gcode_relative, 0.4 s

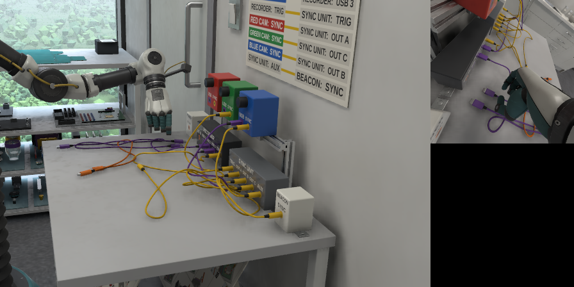R 557 -425 43, 16 -1 -99, -48 -87 -7, 7, tips 18 31 106, 18 62 108, 6 43 74, -10 40 66, -22 39 60. Base. Camera -246 -1630 494, 60 73 -31, 78 -63 3

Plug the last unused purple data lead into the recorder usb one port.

G91 G1 X-0.4 Y-0.2 Z-3.5
